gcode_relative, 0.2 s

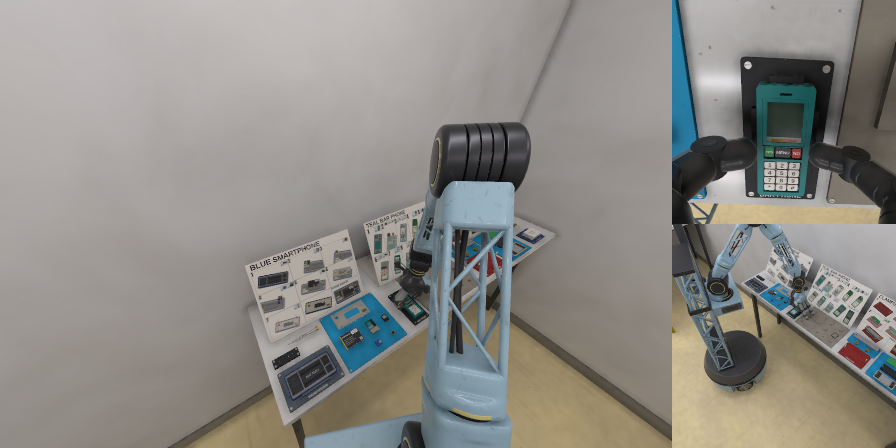R 556 -201 849, 0 0 -100, 37 -93 0, 43, tips 0 -35 158, 30 125 157, 0 31 161, -30 122 159. Base. Camera 27 189 1635, 82 -13 -56, -16 -99 0

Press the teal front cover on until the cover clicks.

G91 G1 X2.9 Y1.2 Z0.4 A0.0 B0.0 C0.0 S26.4
M100 (thumb) 0.0 4.8 0.0
M100 (middle) 0.0 -3.8 0.0
